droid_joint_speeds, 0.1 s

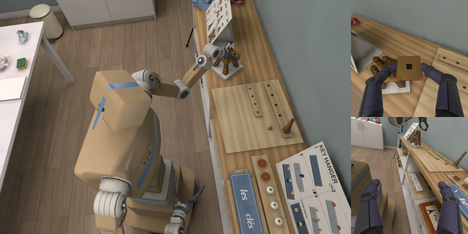R joints 2 44 -23 116 -53 10 107, 270 -94 124, 11 94 -33, 98 -5 19, 126, tips 0 -74 146, 0 74 147. L joints 28 22 38 93 7 -77 83, 453 698 221, 55 54 -64, 70 -71 0, 45, tips 0 31 145, 0 -31 146. Torso joints 543. Base. Camera 377 -425 1381, -16 49 -86, 98 15 -9

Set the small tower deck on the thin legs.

[0.00, 0.00, 0.00, 0.00, 0.00, 0.00, 0.00, 0.00, 0.000, 0.000, 0.000, 0.000, 0.000, 0.000, 0.43, 0.32, 0.56, -0.48, -0.28, -0.06, -0.36, 0.76, 0.000, 0.000, 0.000, 0.000, 0.000, 0.000, 0.000, 0.000, 0.000, 0.00]
